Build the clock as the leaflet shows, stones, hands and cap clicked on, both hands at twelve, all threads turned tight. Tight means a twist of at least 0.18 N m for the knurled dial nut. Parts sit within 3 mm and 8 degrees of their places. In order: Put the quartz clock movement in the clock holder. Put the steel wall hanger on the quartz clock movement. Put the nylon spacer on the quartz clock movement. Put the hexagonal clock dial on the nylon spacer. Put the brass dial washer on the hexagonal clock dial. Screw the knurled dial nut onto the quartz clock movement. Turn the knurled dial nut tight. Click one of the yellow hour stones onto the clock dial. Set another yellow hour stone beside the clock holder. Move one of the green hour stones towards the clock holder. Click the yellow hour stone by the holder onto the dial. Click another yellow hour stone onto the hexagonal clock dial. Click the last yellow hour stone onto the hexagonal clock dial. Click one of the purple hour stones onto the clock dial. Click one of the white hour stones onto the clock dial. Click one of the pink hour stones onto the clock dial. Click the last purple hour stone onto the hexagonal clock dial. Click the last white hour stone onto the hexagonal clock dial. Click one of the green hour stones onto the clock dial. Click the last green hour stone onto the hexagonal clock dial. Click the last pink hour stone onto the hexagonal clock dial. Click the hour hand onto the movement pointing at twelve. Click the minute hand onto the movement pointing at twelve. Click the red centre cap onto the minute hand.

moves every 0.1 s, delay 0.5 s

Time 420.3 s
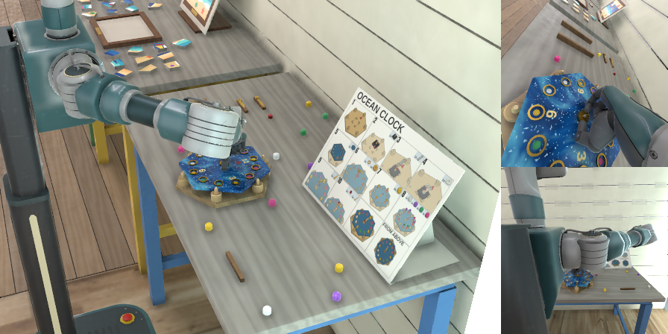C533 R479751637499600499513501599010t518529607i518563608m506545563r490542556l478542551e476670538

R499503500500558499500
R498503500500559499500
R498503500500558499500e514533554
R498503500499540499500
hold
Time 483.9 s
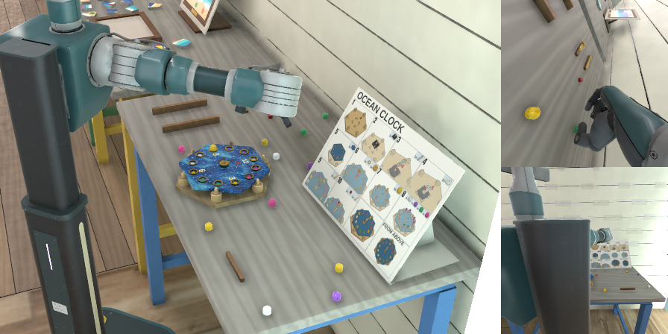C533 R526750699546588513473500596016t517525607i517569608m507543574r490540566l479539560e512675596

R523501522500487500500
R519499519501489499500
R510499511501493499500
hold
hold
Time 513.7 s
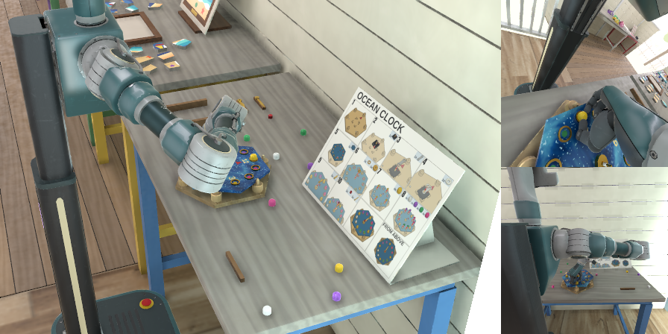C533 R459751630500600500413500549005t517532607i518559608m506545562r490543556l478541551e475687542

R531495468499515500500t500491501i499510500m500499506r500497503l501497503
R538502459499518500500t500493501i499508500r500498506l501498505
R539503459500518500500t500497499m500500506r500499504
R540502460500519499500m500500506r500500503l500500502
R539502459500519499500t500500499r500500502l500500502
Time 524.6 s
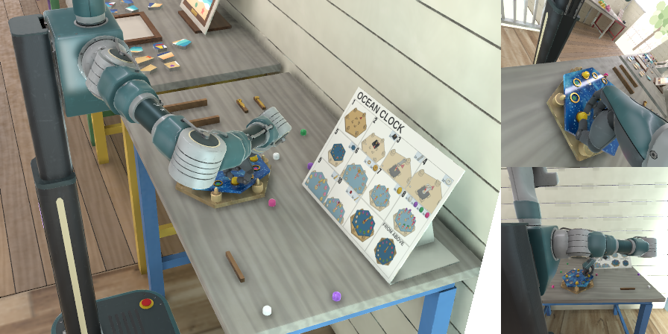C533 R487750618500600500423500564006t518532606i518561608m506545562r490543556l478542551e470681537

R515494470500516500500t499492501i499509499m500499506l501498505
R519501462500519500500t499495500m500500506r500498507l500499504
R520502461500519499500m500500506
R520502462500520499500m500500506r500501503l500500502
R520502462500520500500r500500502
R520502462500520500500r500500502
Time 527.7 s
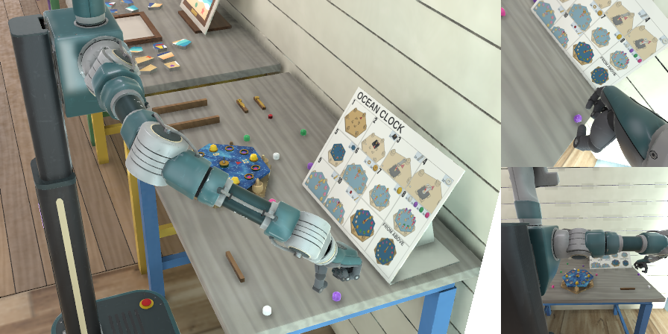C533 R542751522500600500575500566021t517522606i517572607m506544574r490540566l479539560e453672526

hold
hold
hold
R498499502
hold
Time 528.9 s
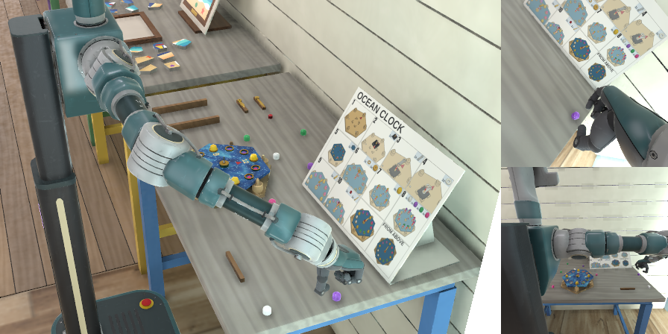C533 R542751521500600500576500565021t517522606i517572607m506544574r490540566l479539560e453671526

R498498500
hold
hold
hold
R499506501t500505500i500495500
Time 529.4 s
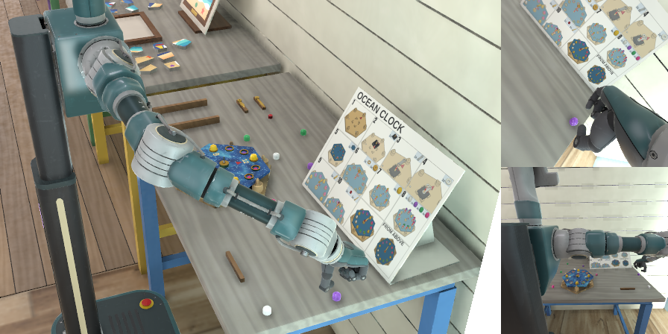C533 R545751524500600500576500565021t517522606i517572607m506544574r490540566l479539560e455672527

R499514500
R499520500t501504500i501495500
R499520500i501495500
R498516501t501501500i501495500
R498511501t500502500i500495500
R498505501t500503500i500495500
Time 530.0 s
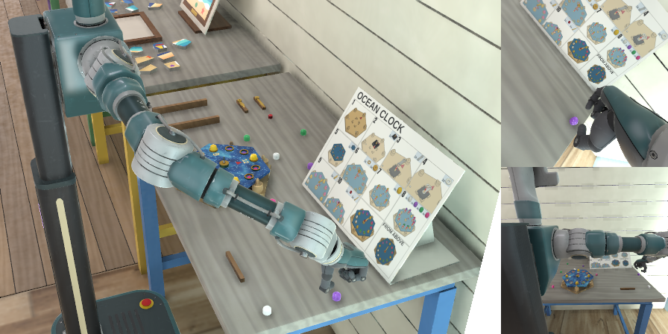C533 R545754524500600500576500565016t517525606i517568608m506544574r490540566l479539560e456674527

Rt500504500i500495500
R499500501t500504500i501495500
Rt500504500i501495500
Rt500502499i500497499l500500499
Rt500503498i500497498m500500498r500501498l500500498
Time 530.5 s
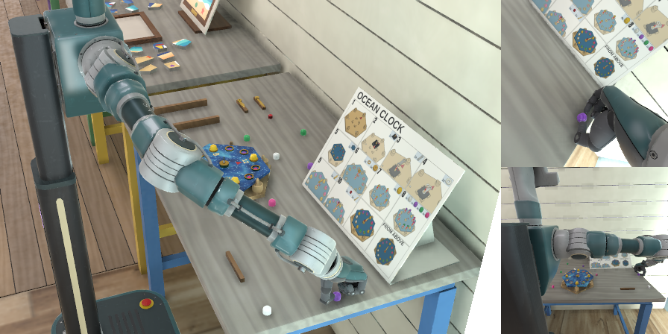C533 R545761524500600500576500565009t518529606i518561608m506544574r490540566l479539560e458677529

R498500501t501504497i501495497m500500497r500500497
Rt500505498m500500497r500500497l501500498
Ri501493497m500500497r500500497l501501498
R498498502
R498489501t500506497i501492496m500500497r500501498l500500498
R498478503500499500500i502491496m500500497r500501498l500500498
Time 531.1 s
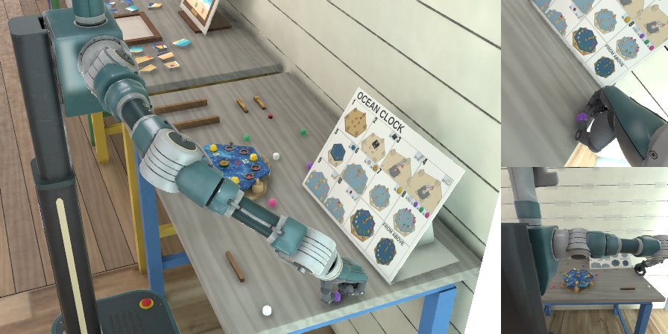C533 R545761523500600500576500565005t518531607i518559608m506544573r490540565l479539558e459677529

R493470514500495500500t501508496i502491495m500500497r500501497l500500498
R487470528500489500500
R481479541500484500500t501509495i502490494m500500498r500501498l500501498
R479489548500481500500
R477496552500480500500t501510494i502489494m500501498r500501498l500501498
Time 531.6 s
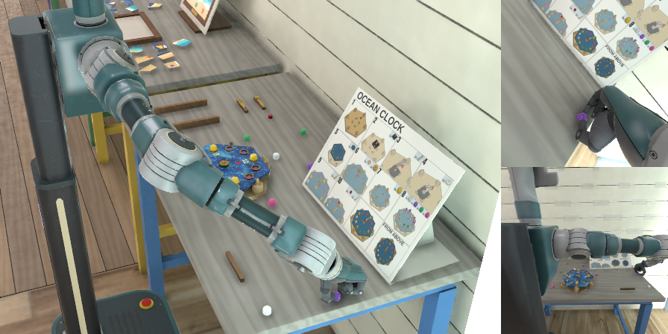C533 R545759523500600500576500565005t518532607i518559608m506544568r490541561l479540555e457675528

R477497552501479500500
R476496552501479501500
R476496552501479501500
R477496552500480501500i500489494m500500499r499501499l500501499
R477496552500480500500
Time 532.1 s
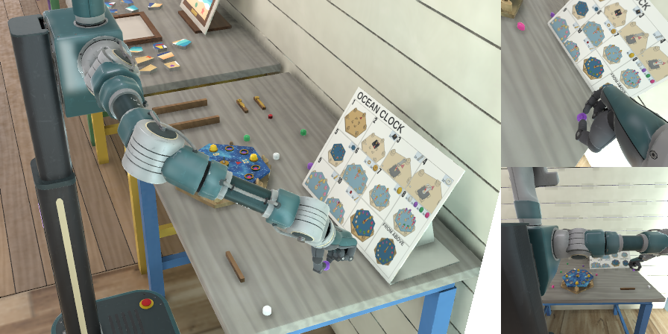C533 R537749540500600499558500581005t518532607i519559609m506544565r490542558l478541553e450668524

R477496553501479500500
R476496553501479500500
R476496553501479501500
R476496552500480501500
R477497552500480500500
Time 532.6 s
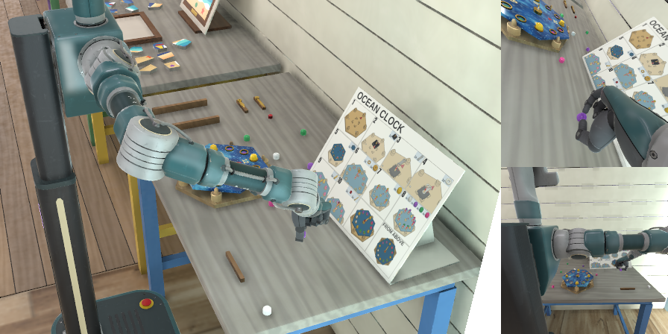C533 R525747566500600499526501597005t518532607i519559609m506545563r490543556l478542551e449667524

R477496552500480500500
R476496553501479500500
R476496553501479501500e526514515
R476497552500479501500e529515519
R477496552500480500500
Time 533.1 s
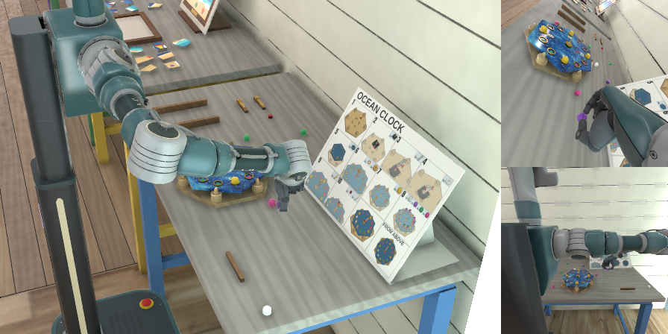C533 R513746591500600500490500600005t518532607i518559609m506545563r490543556l478542551e455672527

R475497553500480500500
R476496553501480500500
R475496552500479500500
R475496552500479500500
R475496552500479500500e534513546
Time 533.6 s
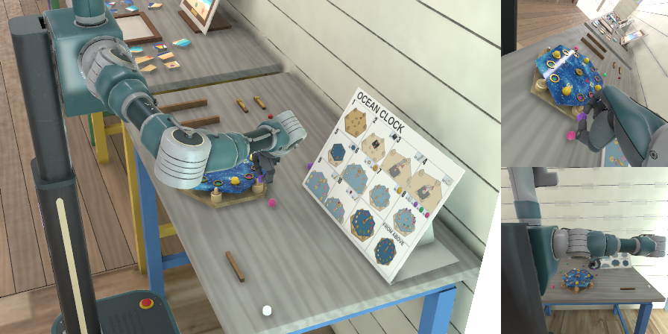C533 R502744617500600500456500590005t518532607i518559609m506545563r490543556l478542551e468680535

R476497551500480501500
R479503545500483500500
R483511536500486500500
R489517520500492500500
R495518508
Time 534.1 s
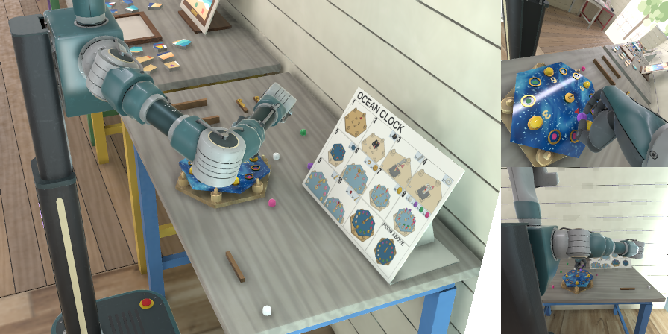C533 R490742642500600500427500568005t518532607i518559609m506545563r490543556l478542551e485690555

R498512501501500500500t500509495
hold
hold
hold
hold
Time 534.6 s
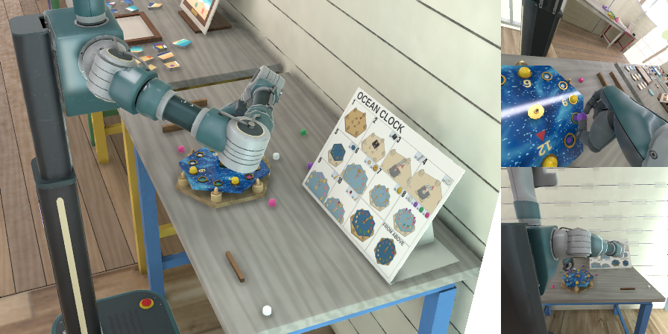C533 R482747659500600499413500549005t518532607i518559609m506545563r490543556l478542551e493696571

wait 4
R499500500
hold
hold
R499500500
hold
hold
R498500499
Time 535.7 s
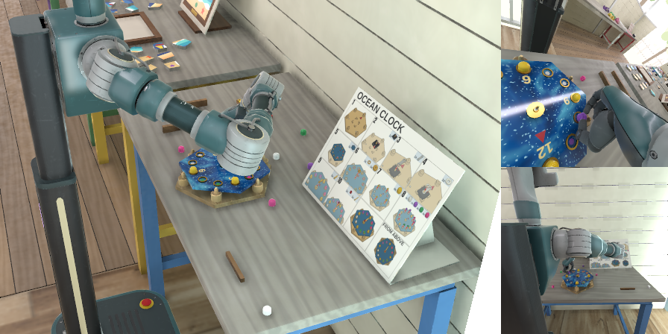C533 R482749659500600500413500549005t518532607i518559609m506545563r490543556l478542551e492696571

R497501498
hold
R498502500
R498505500
R498507500
R498510500
R498512500
hold
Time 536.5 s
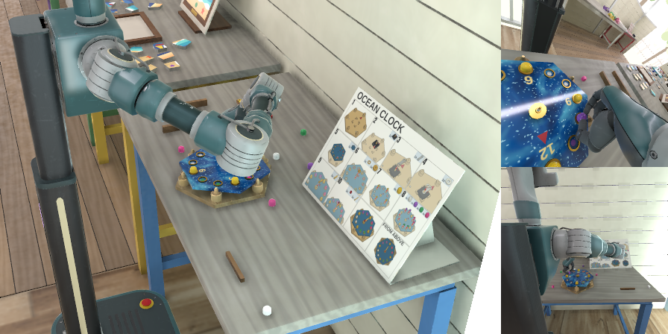C533 R482749658500600500413500549005t518532607i518559609m506545563r490543556l478542551e492696570

hold
R498504500
R498499500
R498498500
hold
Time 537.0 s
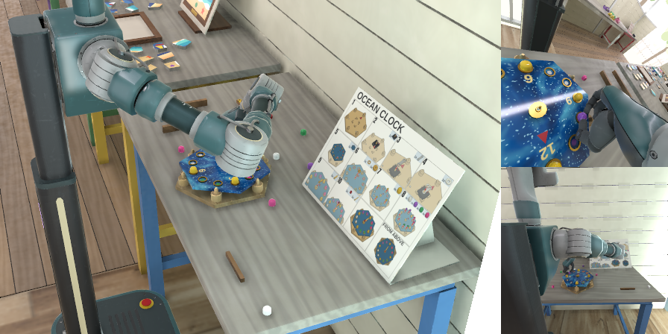C533 R482750659500600501413500549005t518532606i518560607m506545563r490543556l478542551e492697570

hold
hold
Rt501507496i502492496
Rt500503499i500497499
Rt500499500i500501500
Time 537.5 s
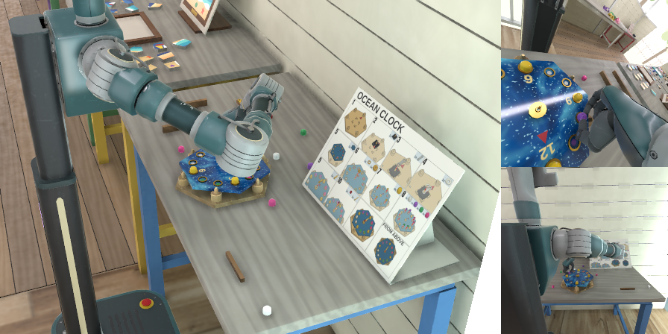C533 R482750659500600500413499549005t518532607i518559608m506545563r490543556l478542551e492697570

R498497500t500498500
R498486500t500497500i500503500
R499475497t500497500i499504500m500500501
R502475480500503499500t500493501i499509500m500499505r500500503l500499501e495482479
R505484461500507500500t499491500i499510499m500498507r500498506l501498505
R506494446500509500500t499494500m500499508r501496505l500498504
R506501442500510500500t499498499m500500506r500498505l501499506
R507504442499510500500r500499505l501499504
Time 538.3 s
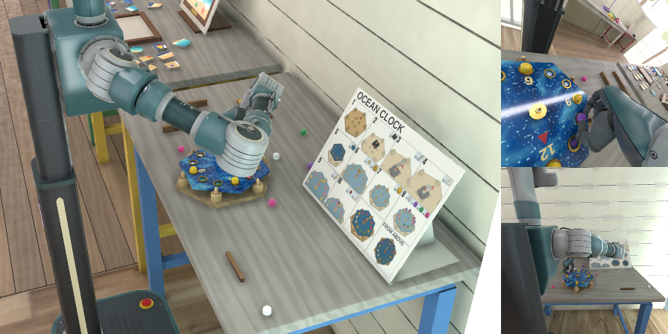C533 R481746658500600500413500549009t518530607i518561609m506545563r490543556l478542551e492695569

R507504442499510500500m500500502r500501503l501499504
R507503442499510500500r500500502l500500502
R507504441500510500500l500500501
R507504441500510500500
R507504441499510500500
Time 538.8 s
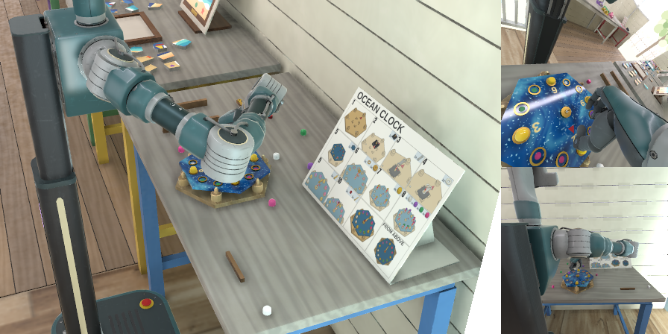C533 R485742636500600501420500560021t516521607i517572608m506544573r490540563l478540557e479686546

R507503441499510500500
R507503441499510500500
R506503441499510500500
R506504441499509500500
R506504441499509500500e479487493
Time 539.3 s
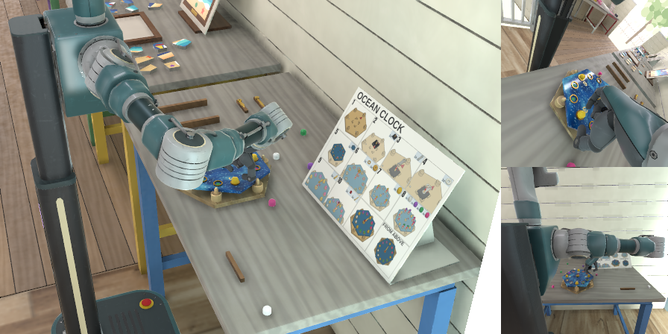C533 R489744607500600501432499573021t516522607i517572608m506543574r490540566l479539560e459674529

R506504441500510500500
R506503442500510499500
R506503441499510500500
R506503442499510500500
R506503442499510500500
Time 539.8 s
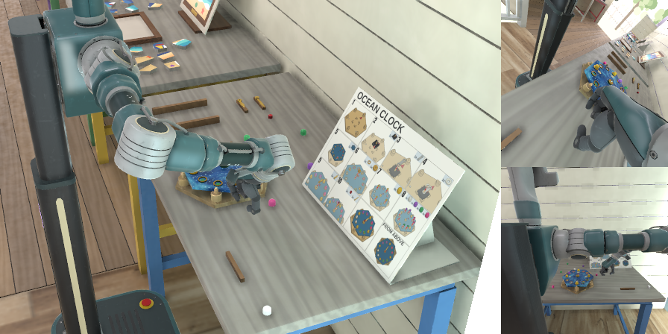C533 R493746577500600500445500584021t516522607i517572608m506543574r490540566l479539560e445664523

R506503442499510499500
R506503442499510500500
R507503442499510500500
R506503444499509500500
R505504453499508500500
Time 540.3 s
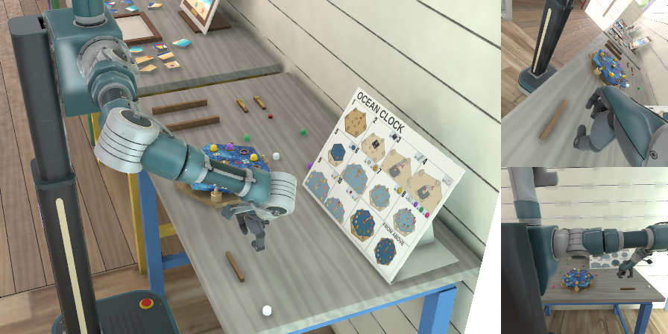C533 R497748548500600501461499592021t516522607i517572608m506543574r490540566l479539560e440661522

R504505465499506500500
R502503481
hold
hold
hold
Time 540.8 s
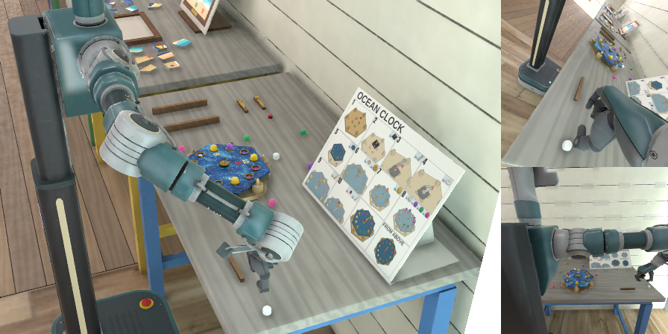C533 R502750519500600501477499597021t516522607i517572608m506543574r490540566l479539560e445665523

hold
hold
hold
R507499505
R513500508
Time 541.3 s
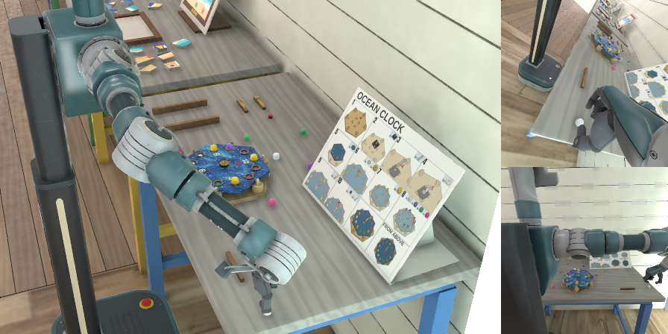C533 R503751511500600500481500598021t516522607i517572608m506543574r490540566l479539560e448667524

R512500508
hold
hold
hold
hold
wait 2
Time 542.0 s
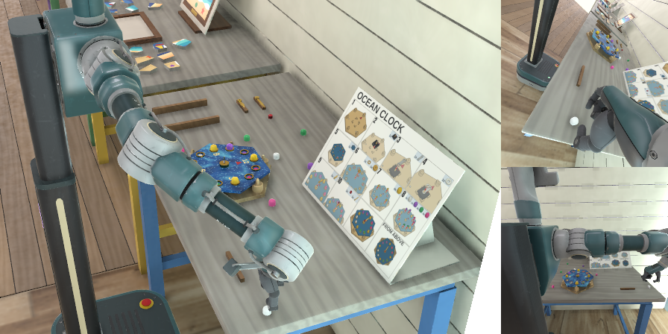C533 R507751513500600500481500598021t516522607i517572608m506543574r490540566l479539560e450670525

R498506501t501505500i500495500
R498514501
R499520501i501495500
R499520502t500502500i500495500
R499516502i500495500
R498511501t500502500i500495500
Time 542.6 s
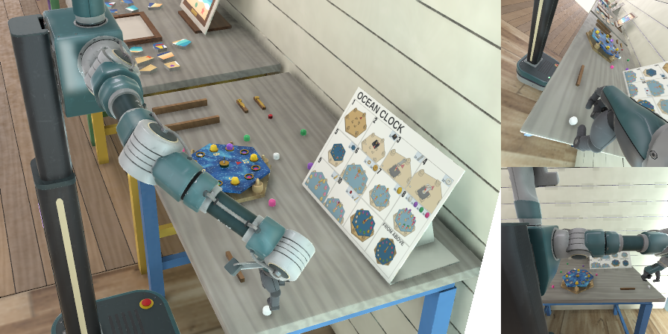C533 R507752513500600500481500598020t517523607i517571608m506543574r490540566l479539560e450670525

R498505501t501503500i501495500
R498502501t501504500i501495500
R499500502t500504500i500495500
Rt500504500i501495500
Rt500502498i500497498
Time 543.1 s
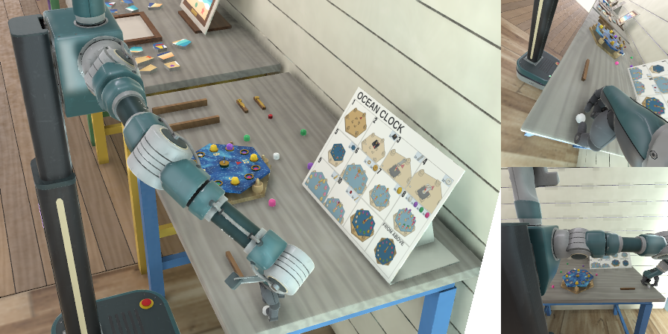C533 R507761513500600500481500598010t517528607i518562608m506543574r490540566l479539560e454674526

Rt500503497i501497497m500500498r500501498l500500498
Rt500506497i501494497m500500497r500500497l501500497
Ri501493497m500500497r500500497
Rt500506498i501492497m500500497r500500497l501501497
R499498501t501507497i502491496m500500497r500500497
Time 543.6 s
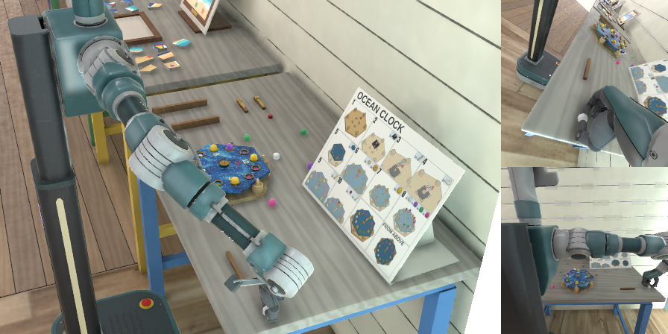C533 R507761513500600500481500598006t518530607i518559608m507543574r490540566l479539560e454674527

R499488501
R498477504t501508496i502490495m500500497r500501497l500500498
R492470517500499500500t500509495m500500497
R486472532500497500500t500510494i501489494m500500497r500501498l500501498
R482480546500495500500
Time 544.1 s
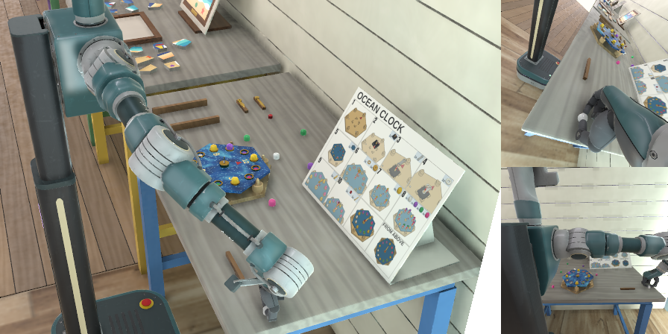C533 R507761513500600500481500598005t518531607i518559609m507544569r490540561l479540555e454674527

R480489553501494500500m500501498r500501498l500501498e475483494
R479495557501493500500e479487496
R479497557501494500500e483491497
R478497557501494500500m500501499r499501499l500501499
R478496557501493500500
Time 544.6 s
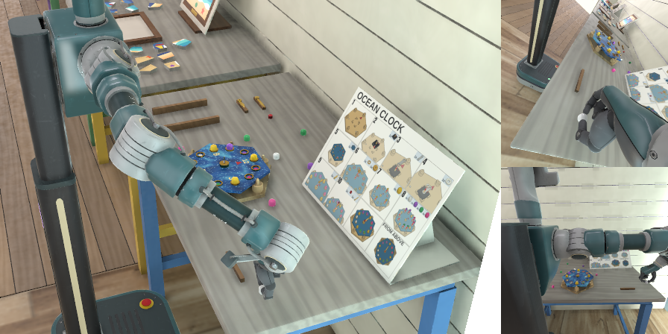C533 R503750524500600499477501597005t518531607i518559609m507544565r490541558l479541553e443664522

R478496557501493500500
R478496558501494500500
R479496558500494500500
R479496557500493500500
R478496557501493500500
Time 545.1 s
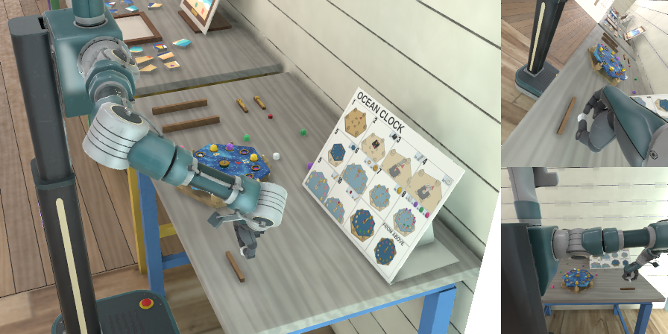C533 R492748552500600500466500594006t518531607i518559609m507545563r490543556l478542551e435658521

R478496558501494500500
R479496558501494500500
R479496558501493500500
R478496558501493500500
R478496559500493500500
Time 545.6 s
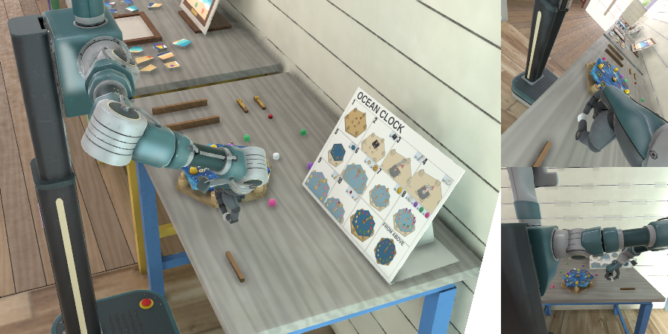C533 R480746580500600499455501589006t518531607i518559609m507545563r490543556l478542551e436658521

R478496559500494501500
R478496558501494500500
R477496558501494500500e544534526
R477497557501494500500e546535534
R480503550500494500500
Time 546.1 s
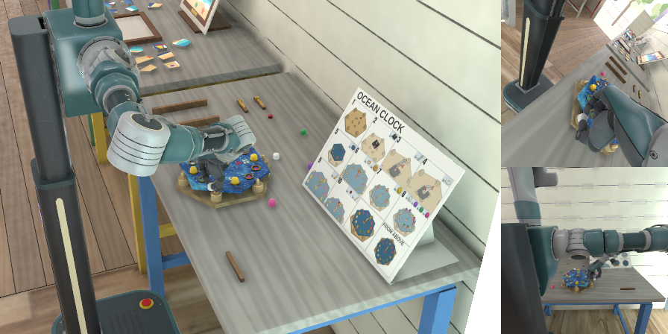C533 R469744608500600500445501584006t518531607i518559609m507545563r490543556l478542551e449667524

R484510540500495500500
R490516522
R495517508
R497512500
hold
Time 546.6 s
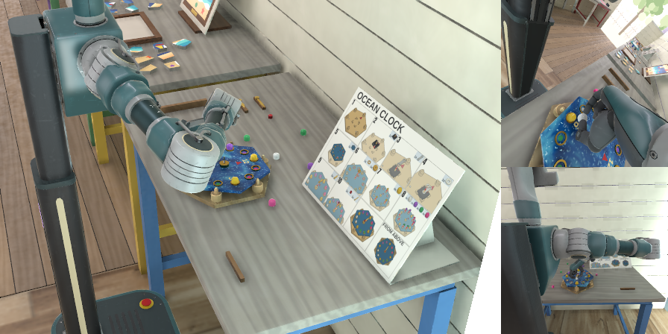C533 R459743636500600500436500577006t518531607i518559609m507545563r490543556l478542551e471686539

hold
hold
hold
hold
hold
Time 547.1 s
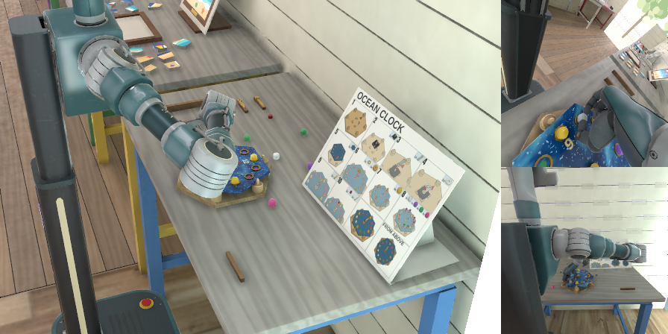C533 R456749641500600500435500576006t518531607i518559609m507545563r490543556l478542551e475692544

R500500499
R501501498
R500502498
R499503500
R499504501
R499506501
R499509500
R499511500
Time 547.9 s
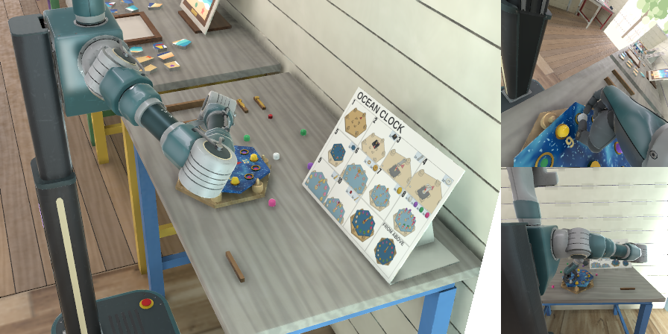C533 R457749640500600500435500576006t518531607i518559609m507545563r490543556l478542551e475692544

R499510500
hold
R498503501
R498498501
R498497501
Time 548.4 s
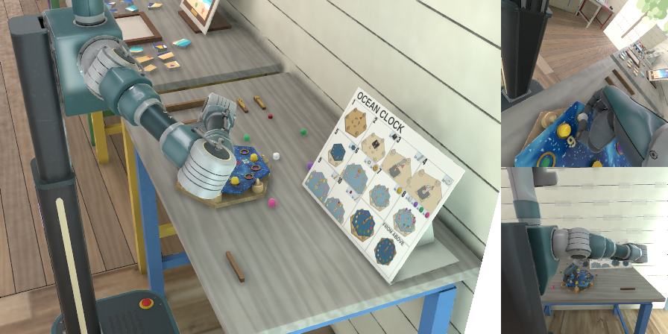C533 R457750640500600501435500576006t518532606i518560608m507545563r490543556l478542551e475692544

hold
hold
hold
Rt501508496i502491495
R499499501500501500500t500503499i500497499
Rt500499500i500501500
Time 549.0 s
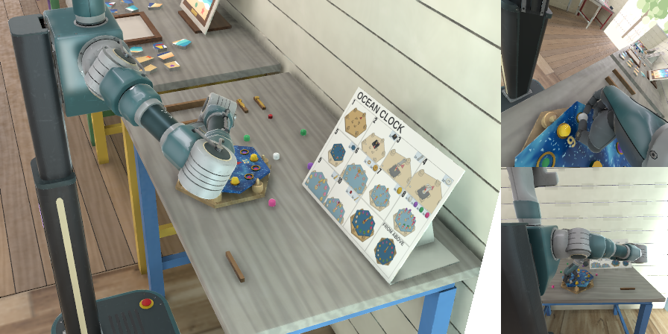C533 R457750640500600500435500576006t518531607i518559609m507545563r490543556l478542551e475692544

R499497500500500500500t500498500
R499488500500499500500t500497500i500503500
R501478499500500500500t500497500i500503500
R513476493500505500500t499494500i499509499m500499504r500499504l500499501
R528481483500510500500t499491500i499511499m500498507l501498505
R539491475500514500500t499494500m500498508r501497504l500498504
R544498472500516500500t500498499m500500506r500499505l501498506
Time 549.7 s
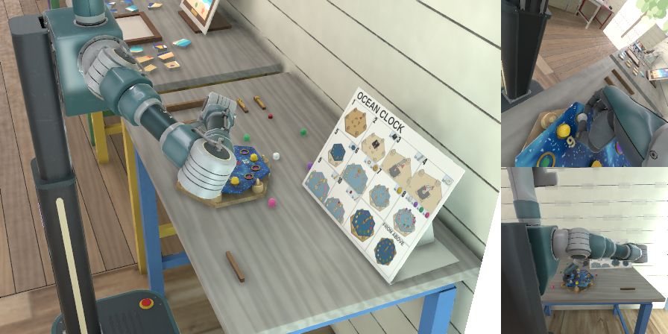C533 R457748640500600500435500576008t518530607i518560609m507545563r490543556l478542551e475691544

R546502472499517500500m500500504r500499505
R546503472499517499500i500500499r500501503l501500504
R546503471500517499500r500500502l500500502
R546503471500517499500
R546503471500517500500m500500501
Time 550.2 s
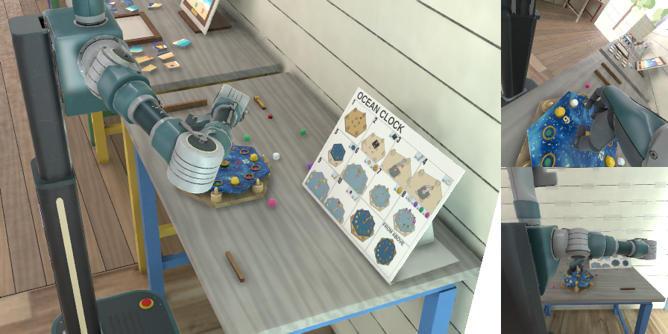C533 R471741632500600500449499586022t517521607i517572608m507543572r490540562l478540556e467682535

R545503472500517500500r500500501
R542507474499516499500
R535512477499513499500
R522518485499509499500
R511521493
